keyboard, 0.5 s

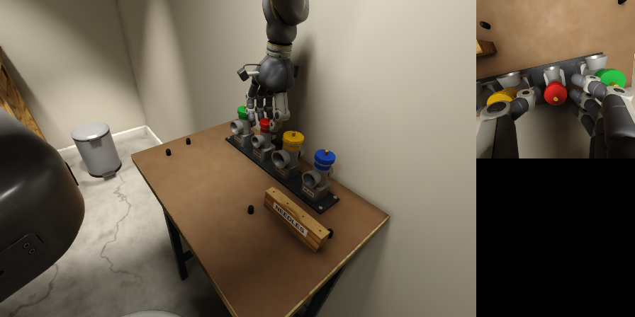R 92 322 601, -4 100 0, -38 -2 93, 50, tips 0 -38 176, 30 36 178, 0 36 178, -30 36 178. Camera 458, 2 61 79, 100 -3 0

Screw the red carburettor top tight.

> r1 w1 q60
